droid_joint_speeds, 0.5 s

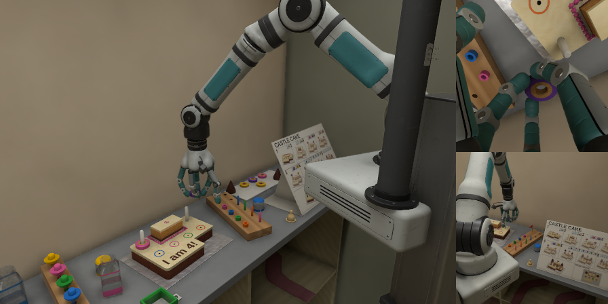R joints -43 41 96 -1 42 17, 478 382 991, 0 -1 -100, 90 43 0, 89, tips 0 -79 147, 10 -3 147, 23 30 147, -24 32 147, -9 -4 147. Torso joints 809. Camera -439 674 1441, 87 -37 -31, -40 -92 -1

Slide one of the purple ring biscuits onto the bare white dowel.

[-0.13, 0.09, -0.06, 0.00, -0.03, 0.13, 0.53, 0.000, 0.000, 0.000, 0.000, 0.000, 0.000, 0.000, 0.000, 0.000, 0.000, 0.000, 0.000, 0.000, 0.000, 0.000, 0.000]
